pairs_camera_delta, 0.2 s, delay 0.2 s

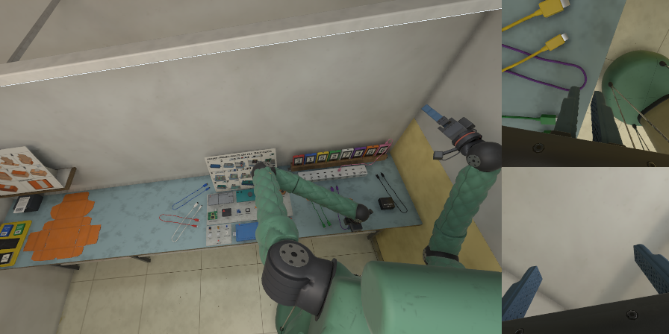R 636 -183 824, -26 -73 63, -81 -19 -55, 110. L 546 327 1319, 11 51 86, 13 85 -52, 16. Base. Camera 1422, -11 -51 -85

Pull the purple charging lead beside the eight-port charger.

R: position x=+0 y=+0 z=+0 | L: position x=-1 y=+22 z=+36 rotation rx=+0.8 ry=+4.2 rz=+7.1 grip=-2 | base forward=+0 left=+0 turn_left=+0.0
